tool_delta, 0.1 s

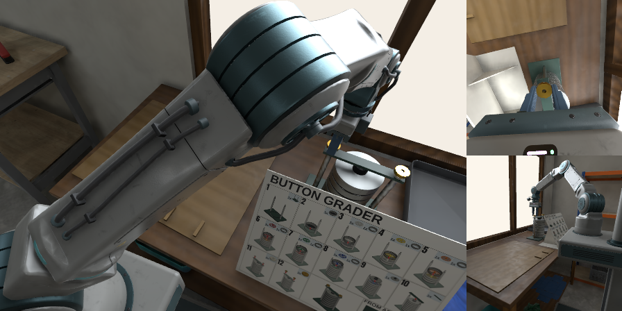R 256 506 441, 0 100 0, 54 0 84, 29. Base. Camera 753, 1 78 63, 100 -2 0

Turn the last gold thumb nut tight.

R500500500500500504499 B500500500
